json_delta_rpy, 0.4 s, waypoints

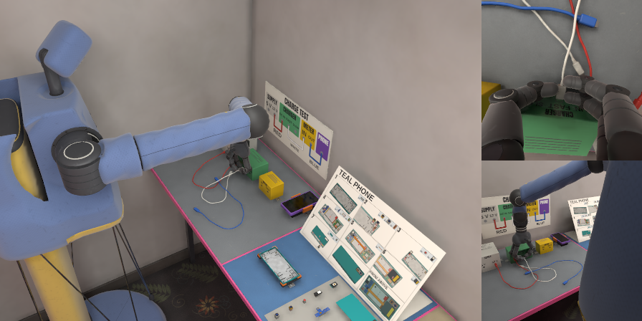R 755 180 34, -2 3 -100, -25 97 4, 7, tips 0 -17 159, 15 11 160, -15 15 160. Camera 68 -1415 1447, 31 72 -62, 92 -40 0

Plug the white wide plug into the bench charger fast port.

{"arm": {"position": {"x": 9.0, "y": 1.4, "z": 0.1}, "rotation": {"roll": -0.1, "pitch": -0.1, "yaw": 0.0}, "grip": 0.00, "thumb": {"thumb_x": 0.0, "thumb_y": 17.4, "thumb_z": -11.5}, "index": {"index_x": 0.0, "index_y": -13.3, "index_z": -8.4}, "middle": {"middle_x": 0.0, "middle_y": -15.6, "middle_z": -8.5}}}
